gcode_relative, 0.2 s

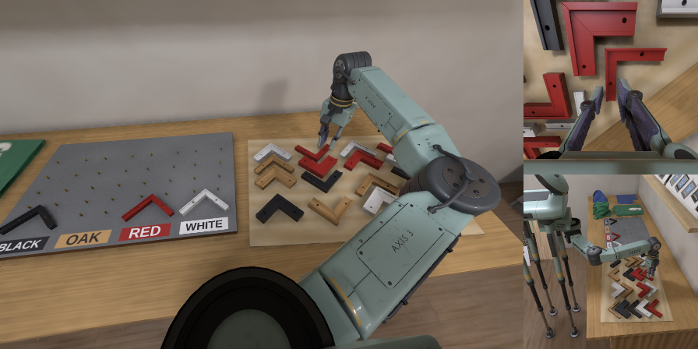R 739 -311 51, 0 0 -100, 77 64 0, 25. Base. Head -8 50. Camera 232 -11 524, 64 -9 -77, -14 -99 0

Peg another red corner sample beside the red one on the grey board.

G91 G1 X1.0 Y-0.2 Z-6.5
